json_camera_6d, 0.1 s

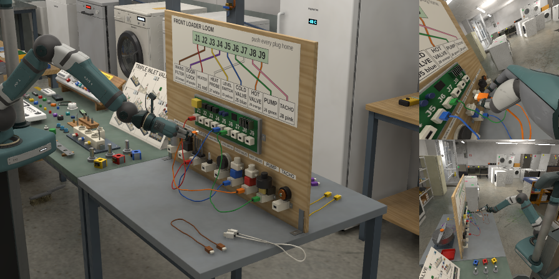R -66 -19 2245, 82 25 52, 43 34 -84, 6, tips 15 31 124, 16 58 126, 7 45 63. Base. Camera 995, -1 -94 -33
{"arm": {"position": [-0.066, -0.019, 2.245], "rotation": [0.384, -0.907, -0.170, 0.426, 0.338, -0.840], "gripper": 0.006, "thumb": [0.015, 0.031, 0.124], "index": [0.016, 0.058, 0.126], "middle": [0.007, 0.045, 0.063]}, "base": [0.000, 0.000, 0.000]}

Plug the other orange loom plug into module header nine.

{"arm": {"position": [-0.033, -0.005, 2.191], "rotation": [0.422, -0.893, -0.159, 0.385, 0.335, -0.860], "gripper": 0.000, "thumb": [0.017, 0.050, 0.118], "index": [0.020, 0.039, 0.119], "middle": [0.007, 0.045, 0.063]}, "base": [0.000, 0.000, 0.000]}
